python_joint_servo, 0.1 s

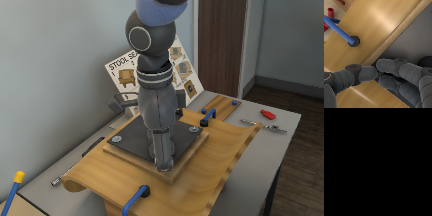R joints -5 131 -2 130 -57 25 -119, 500 -517 232, -1 0 -100, -22 -98 0, 0, tips 0 -13 158, 15 7 158, -15 12 161. Torso joints 600. Base. Camera 601 -107 625, -21 -81 -54, -95 29 -7
arm.servo_j([-0.086, 2.280, -0.041, 2.273, -0.988, 0.435, -2.073])
arm.gripper.move(0.000)
arm.move_thumb(0.000, -0.013, 0.158)
arm.move_index(0.015, 0.007, 0.158)
arm.move_middle(-0.015, 0.012, 0.161)
torso.move(0.600)
base.move(0.000, 0.000, 0.000)

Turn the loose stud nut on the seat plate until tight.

arm.servo_j([-0.082, 2.257, -0.029, 2.272, -1.021, 0.428, -1.654])
arm.move_thumb(0.000, -0.008, 0.156)
arm.move_index(0.015, 0.006, 0.158)
arm.move_middle(-0.015, 0.006, 0.158)
